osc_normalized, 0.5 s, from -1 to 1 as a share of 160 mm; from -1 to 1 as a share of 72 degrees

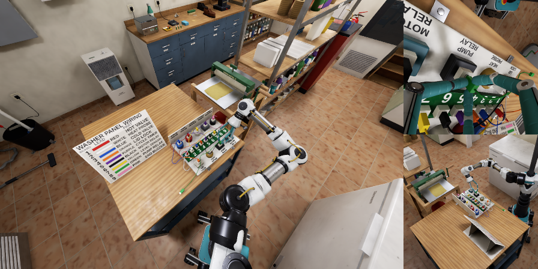R 209 -589 74, 32 53 -79, 39 68 62, 10, tips 0 -12 200, 12 1 197, -11 1 198. Base. Head -71 56. Camera 176 -77 902, 18 -53 -83, -95 -32 0

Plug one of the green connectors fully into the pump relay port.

[0.000, 0.000, 0.000, 0.000, 0.000, 0.000, 0.57, 0.000, -0.076, -0.004, 0.214, 0.091, 0.059, -0.219, 0.102, 0.063, 0.000, 0.000, 0.000, 0.000, 0.000]
